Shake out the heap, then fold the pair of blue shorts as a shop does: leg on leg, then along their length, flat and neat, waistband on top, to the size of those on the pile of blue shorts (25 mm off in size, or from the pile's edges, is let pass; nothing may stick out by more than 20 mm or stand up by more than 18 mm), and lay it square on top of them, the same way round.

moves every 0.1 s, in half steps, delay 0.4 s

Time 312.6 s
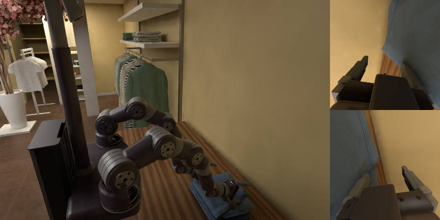C521 R599693451587540530538408513093e522609415 L566692491587540529462592487094e498602472

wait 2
R497490499 L498490501
R497474499 L498476501
R498464501 L498468501
R497462499 L497466499
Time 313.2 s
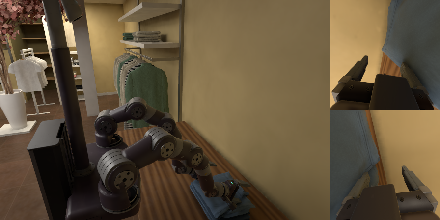C521 R599693451587540530538408512093e522609415 L566692491587540529462592487093e499603472

R497474499 L496476497
hold
hold
hold
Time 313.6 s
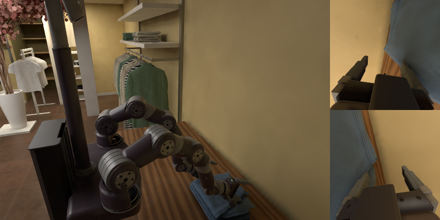C521 R599689451586541530539409513094e522604415 L566689491587541529461591487094e498599472

hold
R495478496498498505500 L499480498498500505500
R493460495497498511500 L499462498495500512500
R491452491495500512500 L501452497496498513500
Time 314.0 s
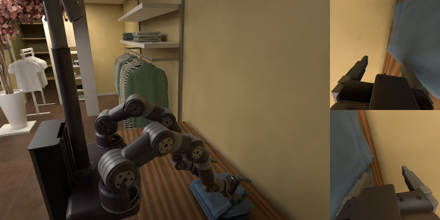C521 R599686451587541529539409513094e522602415 L566686491587541529461591487094e498596472

R490454489493500513500 L504454498496498513500
R486456487494500514500 L507456496494500514500
R483458484495500516500 L509458495494500514500
R477458478495500516500 L511458494494500514500
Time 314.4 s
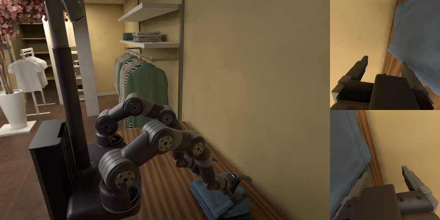C521 R599682451585544530542410514094e522596415 L566682491585545529458590486094e498591472

R470456473494500514500 L512458494495500516500
R462458470494500514500 L515456494497500515500
R460462471496500513500 L514462493496500513500
R474476480498500510500 L509476495
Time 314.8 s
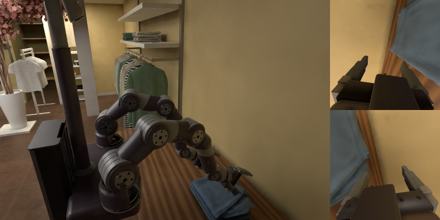C521 R595672448579555528552416518094e520579412 L568672490579555527448583482094e496575471

L504490498499500503500
hold
hold
R475498491 L475498491
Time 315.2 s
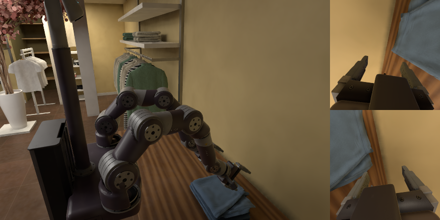C521 R589665442574563526559422521094e517568409 L571665489573563525440578479094e495568471

R448498482 L448496482
R424496476 L426496475
R414496473 L415498470
R406498470e461482495 L406500467
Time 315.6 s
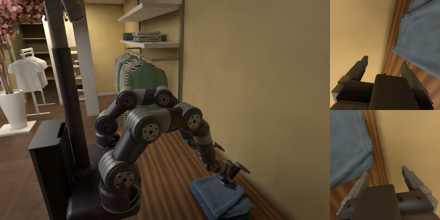C521 R588664441572564526561423521094e516567408 L572664489572564525439577479094e495567471

R403502469e457484495 L402500468
R403502469 L402500468
R408500471 L409500468
R418500473 L418502473
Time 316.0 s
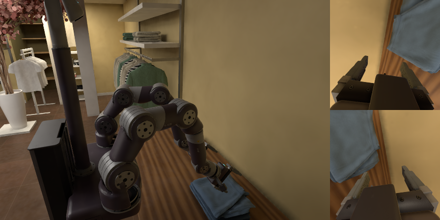C521 R574664437573564526560423521094e511562408 L558664484573564525439577479094e490563468

R429500476 L429500476
R444500484 L445500481
R460500489 L461500486
R478500493 L478500493
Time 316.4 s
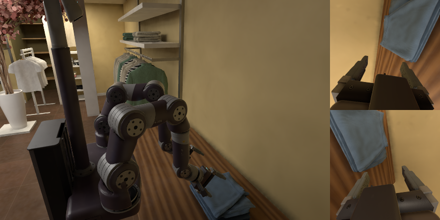C521 R554664430573564525560423521094e502559407 L538664477573564525439577479094e485559463

hold
hold
hold
hold
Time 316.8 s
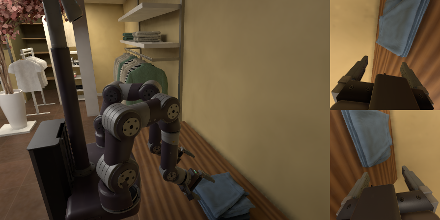C521 R542664426573564525560423521094e497558408 L526664473573564525439577479094e482558459

hold
hold
hold
hold
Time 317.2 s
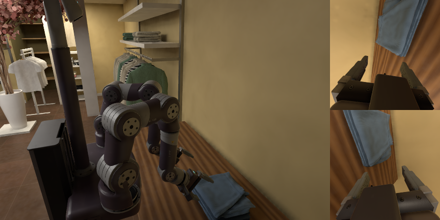C521 R542664425573564525560423522094e497558408 L526664473572564525439577479094e482558458

hold
hold
hold
hold
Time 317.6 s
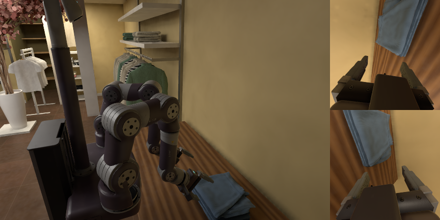C521 R542664425573564525560423522094e497558408 L526664473572564525439577479094e482558458

hold
R497498499
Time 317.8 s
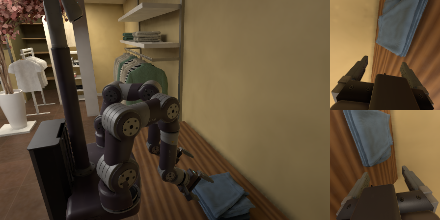C521 R542664425573564525560423522094e497558408 L526664473572564525439577479094e482558458

done
